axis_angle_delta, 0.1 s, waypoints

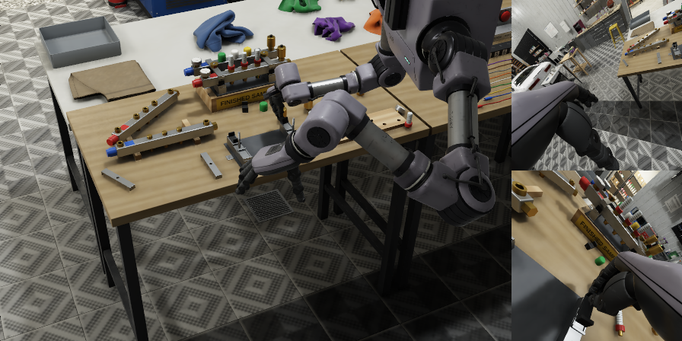R 299 -456 79, -18 0 -98, 26 -97 -5, 0, tips 15 38 124, 21 53 126, 5 54 125, -12 43 56, -28 40 51. L 480 400 458, 0 0 -100, -82 57 0, 96, tips 15 12 123, 26 -105 124, 5 -106 125, -16 -106 122, -40 -102 103. Base. Camera 685 1448 1335, -12 -78 -61, -99 16 -1

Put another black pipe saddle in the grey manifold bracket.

right position: -1.7 -0.4 -0.9; rotation: 0.38 0.64 -0.66 1.5; gripper: 0.0; thumb: 0.2 1.6 -0.6; index: -0.1 -0.9 -0.4; middle: 0.0 -0.5 -0.2; ring: 0.0 0.0 0.0; little: 0.0 -0.1 0.0
left position: 0.0 0.0 0.0; rotation: 0.96 -0.28 0.06 0.1; thumb: 0.0 0.0 0.0
base: 0.0 0.0 0.0
